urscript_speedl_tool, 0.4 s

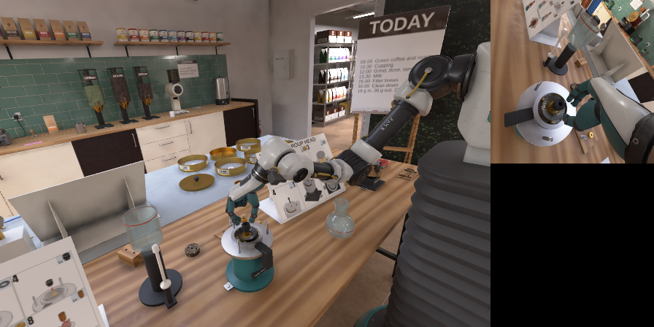R -33 404 565, 0 100 0, -100 0 2, 25, tips 16 26 125, 24 67 125, 6 64 124, -10 40 66, -22 39 59. Base. Camera 1380, -3 37 93, 100 7 0

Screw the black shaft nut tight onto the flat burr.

speedl(in_tool([0.111, 0.006, 0.001, 0.00, 0.00, 0.00]), a=5)
rq_move(187)
set_thumb([0.000, 0.000, 0.000])
set_index([0.001, 0.003, 0.001])
set_middle([0.000, 0.010, 0.004])
set_ring([0.000, 0.000, 0.000])
set_little([0.000, 0.000, 0.000])
set_base([-0.001, 0.000, 0.000])
